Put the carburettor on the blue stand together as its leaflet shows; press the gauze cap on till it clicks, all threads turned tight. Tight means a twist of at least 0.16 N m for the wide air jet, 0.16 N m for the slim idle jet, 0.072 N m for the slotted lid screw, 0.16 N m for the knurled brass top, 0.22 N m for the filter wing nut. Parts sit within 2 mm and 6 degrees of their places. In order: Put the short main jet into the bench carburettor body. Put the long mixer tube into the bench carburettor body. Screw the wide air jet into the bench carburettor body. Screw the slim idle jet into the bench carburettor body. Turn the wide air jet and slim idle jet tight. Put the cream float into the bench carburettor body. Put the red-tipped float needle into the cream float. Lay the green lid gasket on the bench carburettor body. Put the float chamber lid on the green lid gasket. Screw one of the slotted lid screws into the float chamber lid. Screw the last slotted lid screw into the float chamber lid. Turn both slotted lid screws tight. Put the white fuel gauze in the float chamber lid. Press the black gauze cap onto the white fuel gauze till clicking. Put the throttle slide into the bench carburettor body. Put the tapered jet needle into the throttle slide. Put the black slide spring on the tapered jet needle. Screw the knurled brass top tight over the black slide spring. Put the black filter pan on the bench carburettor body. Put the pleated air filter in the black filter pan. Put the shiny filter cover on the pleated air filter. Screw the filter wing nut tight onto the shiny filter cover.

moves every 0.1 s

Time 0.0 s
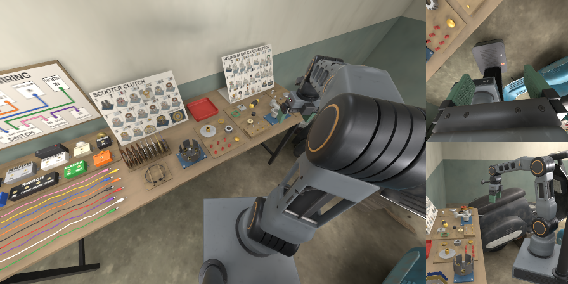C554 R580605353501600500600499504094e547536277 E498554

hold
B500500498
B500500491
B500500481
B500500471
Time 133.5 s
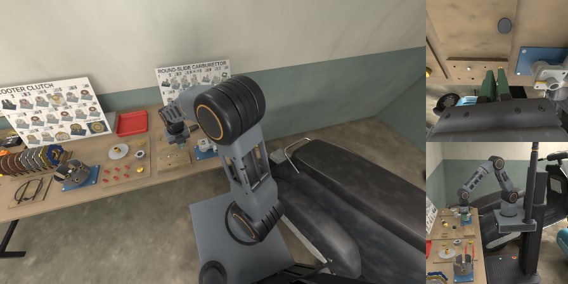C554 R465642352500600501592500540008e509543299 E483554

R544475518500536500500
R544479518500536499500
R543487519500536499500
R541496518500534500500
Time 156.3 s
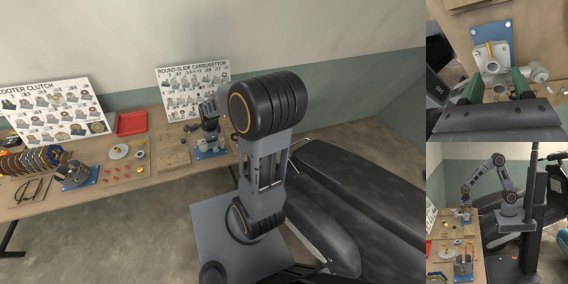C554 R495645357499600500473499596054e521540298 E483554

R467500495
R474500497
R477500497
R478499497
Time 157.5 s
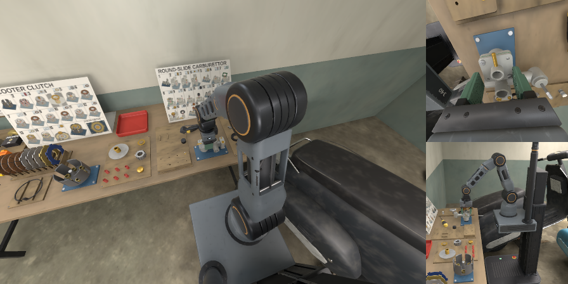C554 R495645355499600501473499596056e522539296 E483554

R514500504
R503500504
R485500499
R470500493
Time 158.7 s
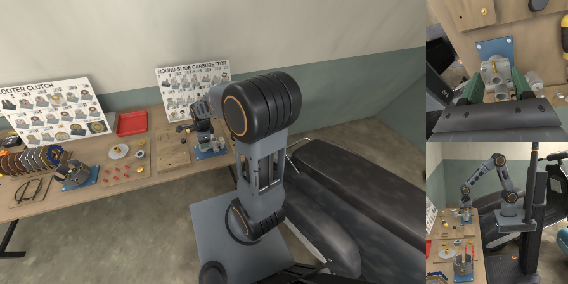C554 R489643355500600501473499596054e519540297 E483554

R493479516502496494500
R486482530504492490500
R481491543505489486500
R477507550507488483500
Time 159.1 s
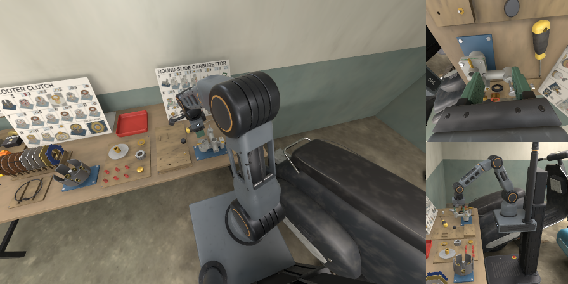C554 R483637370516598507460500592054e514543302 E483554

R476521551508488483500
R476527549509488484500
R478527547509488486500
R483524536508491490500
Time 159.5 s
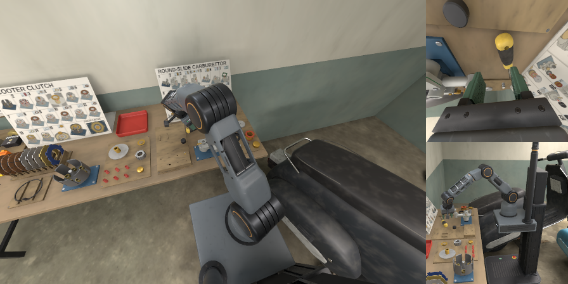C554 R473648390535591523445500584050e499558318 E483554

R489520523506494494500
R495514511503497497500
R499509503
R500504500
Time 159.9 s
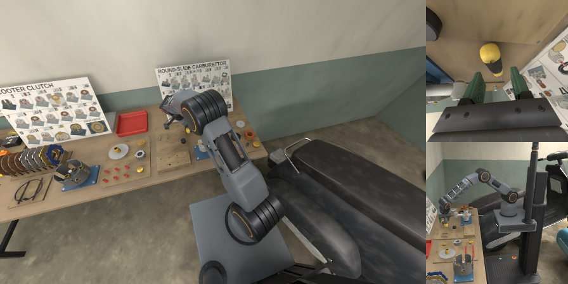C554 R471653394538588527442500582050e495565322 E483554

hold
hold
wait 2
R501502500
R501505499
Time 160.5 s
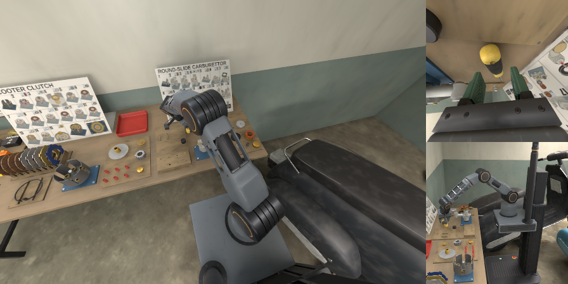C554 R471654394538588527442499582050e495566322 E483554

R502510499
R502514499
R501516499
R500514500
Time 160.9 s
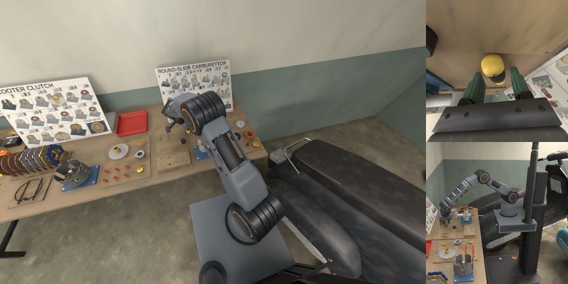C554 R472660394538588527442500582050e494568323 E483554

R500510500
R500506500
hold
hold
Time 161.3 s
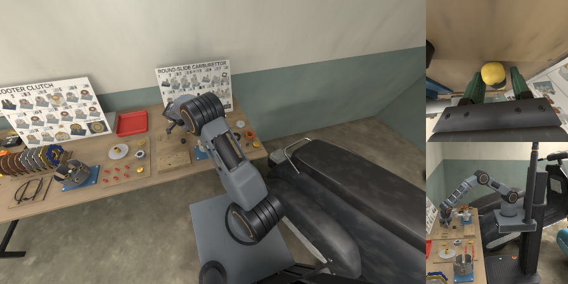C554 R472662394538588527442499582050e493569324 E483554

R500500500501500500460
R500500500501500500460
R500500500500500500460
hold
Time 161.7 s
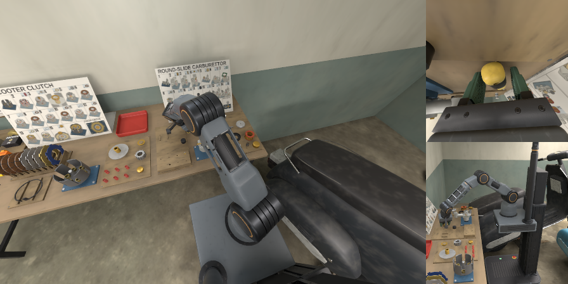C554 R471662394538588528442499582047e493569324 E483554

hold
R500500500500500500460
R500500500500500500466
hold
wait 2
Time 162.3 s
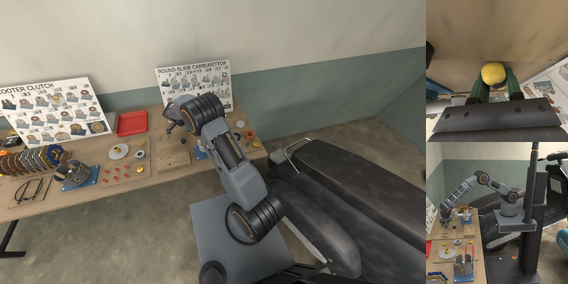C554 R471662394538588528442499582033e493569324 E483554

R500496500
R500491500
R502479499499500500500
R504467496498500503500
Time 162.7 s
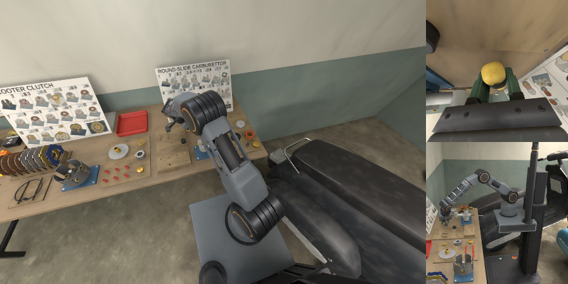C554 R472656393537589527442500582033e495567323 E483554

R507456488492501512500
R511449481486502521500
R514444478483502525500
R515441476482502526500
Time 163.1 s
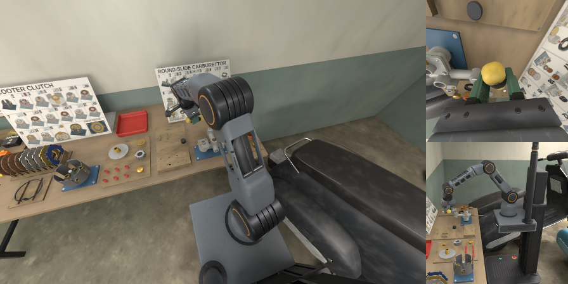C554 R477634386509599508445499583033e507552315 E483554

R514440476482502527500
R514438476482502527500
R515437476482502527500
R515438477483502527500
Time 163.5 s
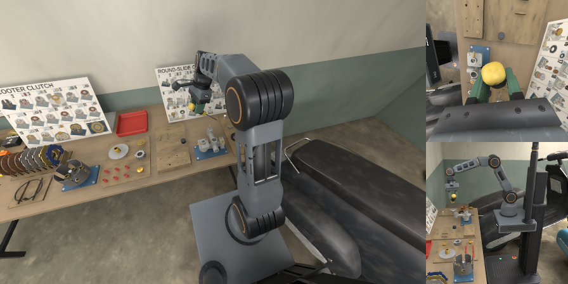C554 R483608375470594483449499586033e521543306 E483554

R515447477483502528500
R515459476483502528500
R516478477483502529500
R516493478484502529500
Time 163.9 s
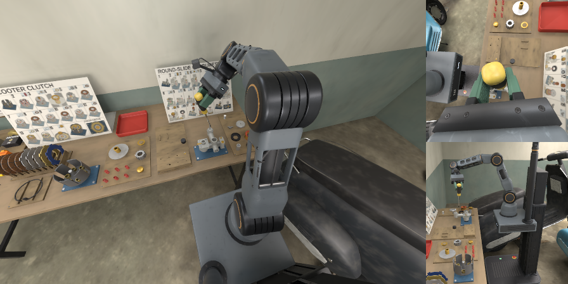C554 R489594365435568465452499588033e529540301 E483554

R512508483488502522500
R508517490493501513500
R503517495
R501511499
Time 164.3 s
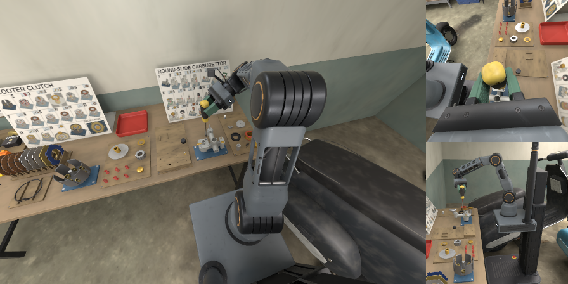C554 R492600361424552461453499588033e531541302 E483554

hold
R500501500499500500500
hold
hold
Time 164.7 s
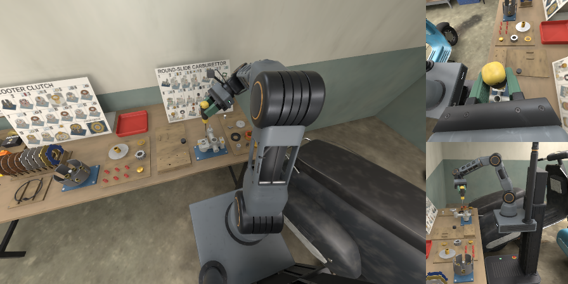C554 R492600361424552460453500588033e531541303 E483554

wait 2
R500501499
R500503498500500499500
R499504498
R499504499
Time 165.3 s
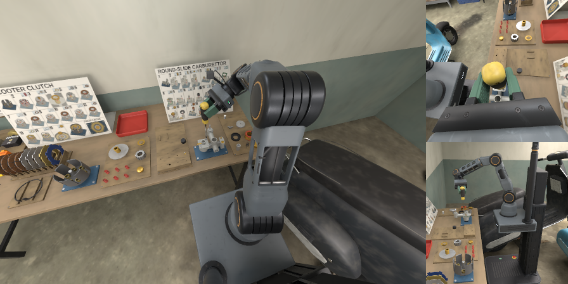C554 R492601360425553460453500588033e531541303 E483554

R500504499
R500505500
R500505500
R500500500
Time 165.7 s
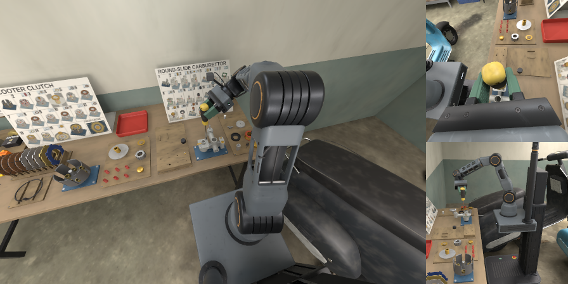C554 R492603360425552460453500588033e531541304 E483554

hold
hold
hold
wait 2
R500500502500507500500
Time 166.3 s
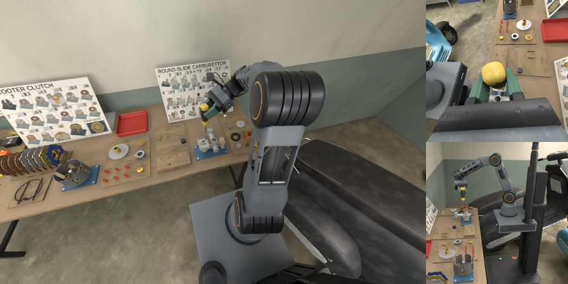C554 R492603360425553460453500588033e531541303 E483554

R499500502500512500500
R499500501501509500500
R498500500
hold
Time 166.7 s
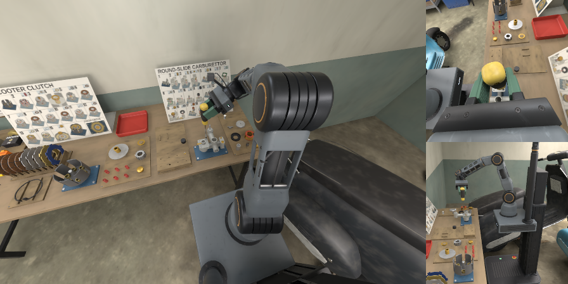C554 R491603361421553470464500593033e532540299 E483554

R499500500500500500500
R499500499
R499500499
hold
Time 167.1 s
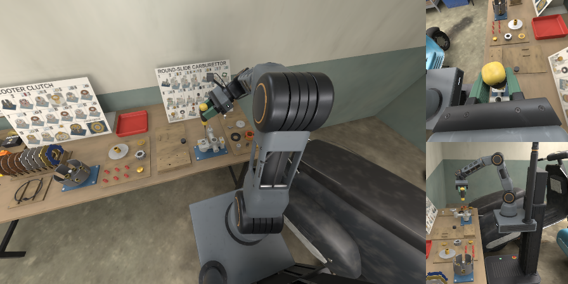C554 R491603360421553470464500593033e532540299 E483554

R501500501
hold
R502500501
R501501501
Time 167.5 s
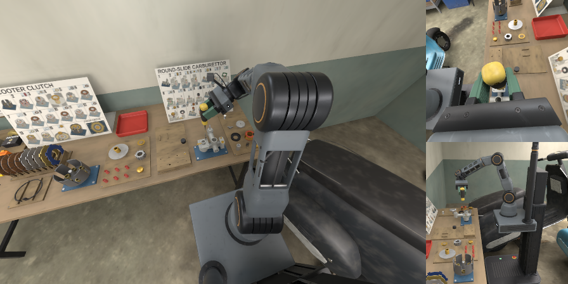C554 R491603361421553469464500593033e532540300 E483554

R500502500
hold
hold
hold
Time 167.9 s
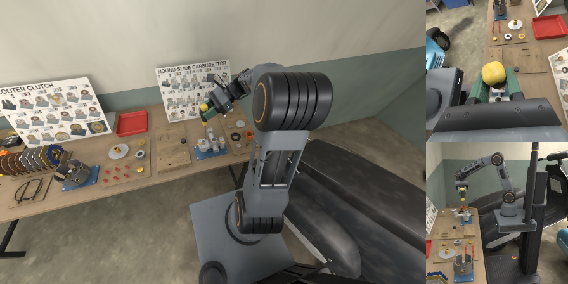C554 R491603361421553470464500593033e532540300 E483554

R500501500500505500500
R500501501500510500500
R499501501500512500500
R499501501500512499500
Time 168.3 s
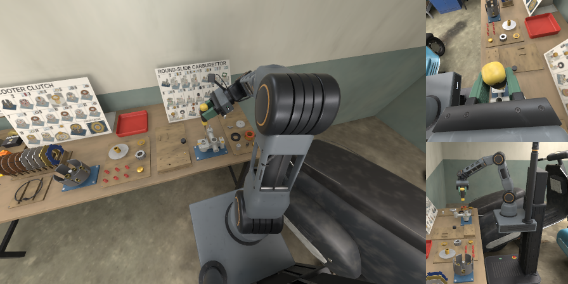C554 R491603361418552479475500597033e532539296 E483554

hold
R500501501500503500500
R500501501
hold
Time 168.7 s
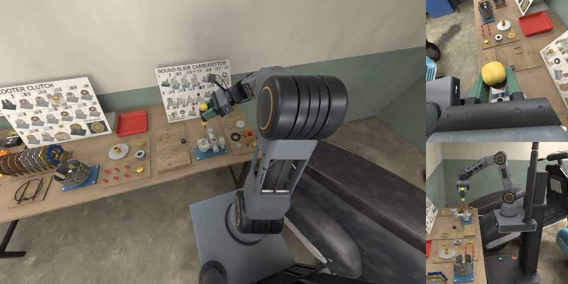C554 R491603361416553484481500598033e532538294 E483554

hold
R500501501500506500500
R500501501500511500500
R499501501500513500500
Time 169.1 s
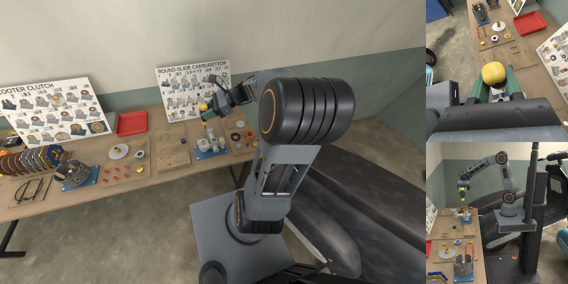C554 R491603361415552492491500600033e532537291 E483554

R499501501500513500500
R500501501500508500500
hold
hold
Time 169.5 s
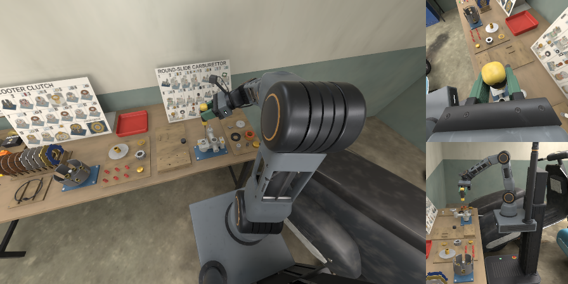C554 R491603361415552500500500600033e532536287 E483554

R499500500500497500500
R500500500500494499500
R500499500500495500500
R500497500
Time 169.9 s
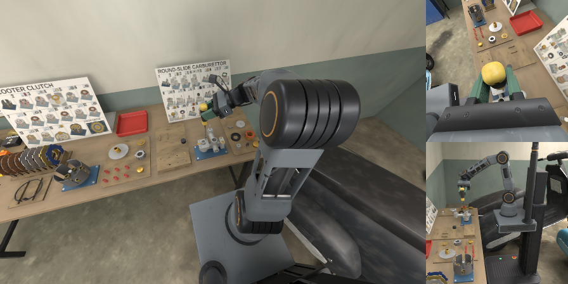C554 R491603361415552495494500600033e532537289 E483554

R500495500
R500494500
R500494499
R499492498500499500500
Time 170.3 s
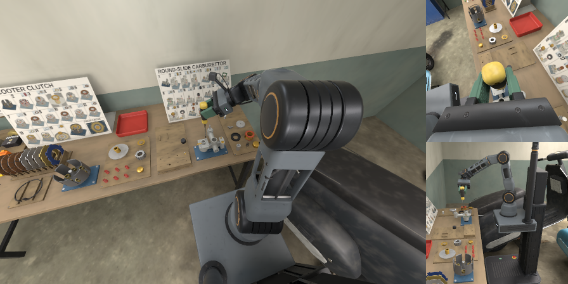C554 R491601361415553495494500600033e532536288 E483554

R497486493500494500500
R494481487500488500500
R491487479500481500500
R489498474500477500500
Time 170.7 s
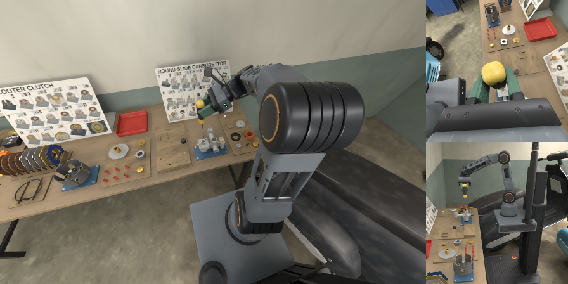C554 R488595354418553477473500596033e532536287 E483554

R490511477500480500500
R494520485500486500500
R497517493500493500500
R499510498
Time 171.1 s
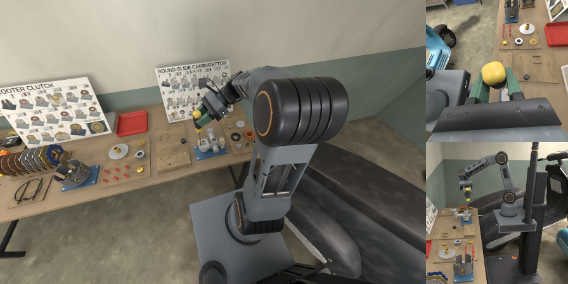C554 R486601348424553463457500590033e530537291 E483554

hold
R501501500
hold
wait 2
R499500500
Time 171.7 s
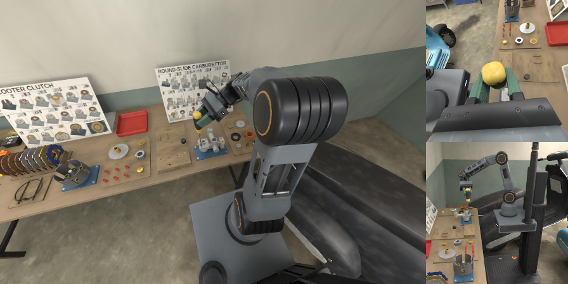C554 R486602348424553463457500590033e530537291 E483554

R499501500
hold
R500501500
hold
